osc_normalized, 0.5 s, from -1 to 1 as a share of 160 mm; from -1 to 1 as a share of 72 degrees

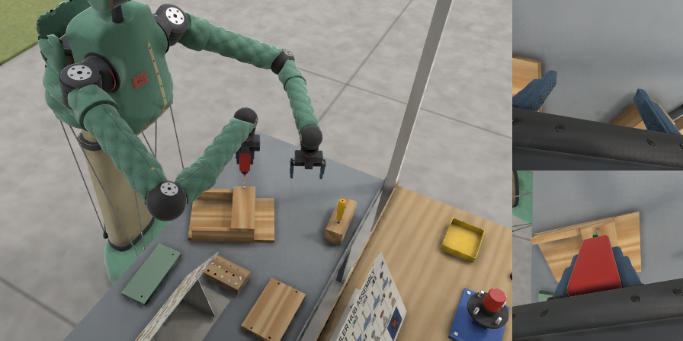R 546 49 244, -1 0 -100, 87 49 -1, 42. L 749 203 132, 0 0 -100, 88 48 0, 110. Base. Camera 1259 -1173 1612, -34 62 -71, 87 49 2

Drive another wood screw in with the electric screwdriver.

[0.000, 0.000, -0.014, 0.000, 0.000, 0.000, 0.42, 0.000, 0.000, 0.000, 0.000, 0.000, 0.000, -1.00, 0.000, 0.000, 0.000]
